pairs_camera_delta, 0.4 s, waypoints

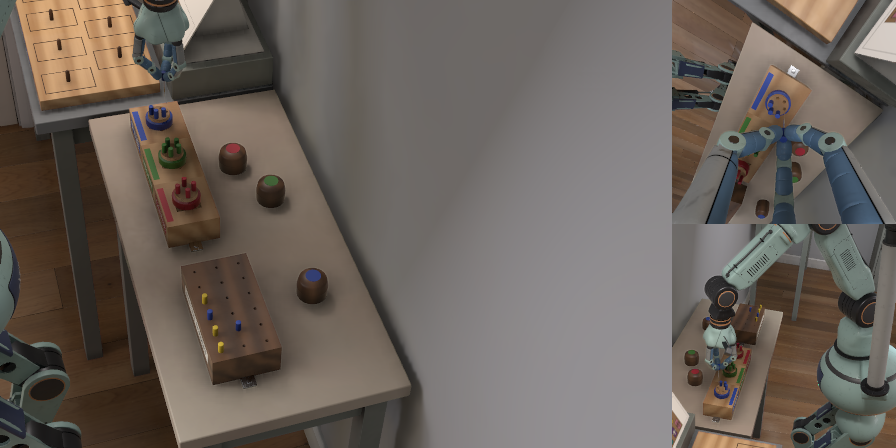R -311 -275 1959, -8 69 72, 94 -19 28, 4, tips 0 -10 146, 8 4 146, -9 5 146. Base. Camera 1427, 7 -68 -72

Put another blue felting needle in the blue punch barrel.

position x=-1 y=+21 z=+20 grip=-4 thumb thumb_x=+0 thumb_y=+7 thumb_z=-4 index index_x=-10 index_y=-5 index_z=-6 middle middle_x=+9 middle_y=-5 middle_z=-5 | base forward=+0 left=+0 turn_left=+0.0
